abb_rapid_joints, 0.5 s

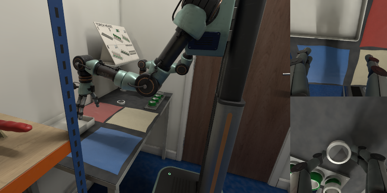R joints 10 20 84 20 -94 59, 471 -373 799, 0 0 -100, 48 -88 0, 54, tips 0 -36 145, 12 35 147, -12 35 147. L joints 25 0 82 0 -106 90, 544 237 875, 0 0 -100, 0 -100 0, 126, tips 0 75 145, 12 -74 147, -12 -74 147. Torso joints 780. Base. Camera 58 830 1216, 29 -89 -34, -95 -32 3
T_ROB_R: MoveAbsJ [10.3,20.3,83.6,19.8,-94.3,59.4], vmax, fine, tool0;
T_ROB_R: g_MoveTo 54.3;
T_ROB_R: Set_thumb [0.0,-36.3,145.2];
T_ROB_R: Set_index [11.5,34.7,146.6];
T_ROB_R: Set_middle [-11.5,35.5,146.5];
T_ROB_L: MoveAbsJ [24.7,0.0,81.7,-0.1,-106.4,90.0], vmax, fine, tool0;
T_ROB_L: g_MoveTo 126.1;
T_ROB_L: Set_thumb [0.0,75.2,145.4];
T_ROB_L: Set_index [11.5,-74.1,146.5];
T_ROB_L: Set_middle [-11.5,-74.1,146.5];
Set_torso [780.0];
Set_base [0.0,0.0,0.0];

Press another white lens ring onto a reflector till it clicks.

T_ROB_R: MoveAbsJ [3.8,22.6,93.9,22.6,-97.6,45.2], vmax, fine, tool0;
T_ROB_R: g_MoveTo 39.7;
T_ROB_R: Set_thumb [0.0,-28.4,143.8];
T_ROB_R: Set_index [11.5,29.3,145.8];
T_ROB_R: Set_middle [-11.5,29.3,145.5];
